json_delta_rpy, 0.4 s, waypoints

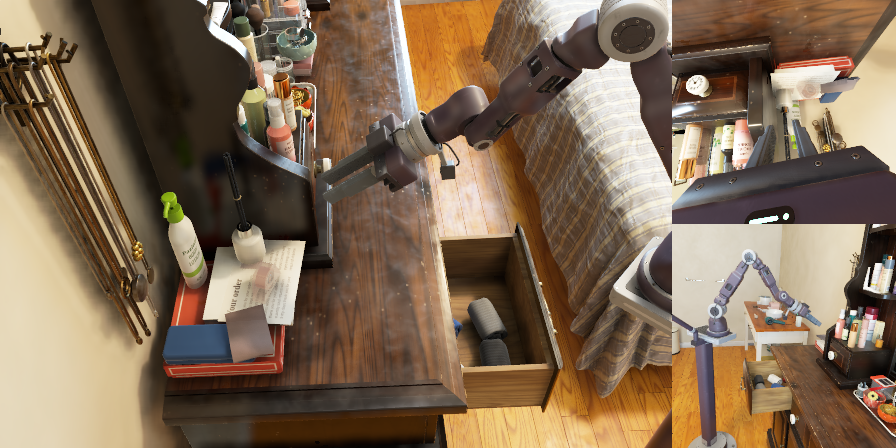R 597 268 439, 60 57 -56, -74 66 -12, 30. Camera 35 766 1146, 51 -45 -73, -71 -70 -7

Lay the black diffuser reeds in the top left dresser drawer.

{"arm": {"position": {"x": 54.2, "y": 74.8, "z": 33.8}, "rotation": {"roll": 7.0, "pitch": 3.0, "yaw": -16.7}}}
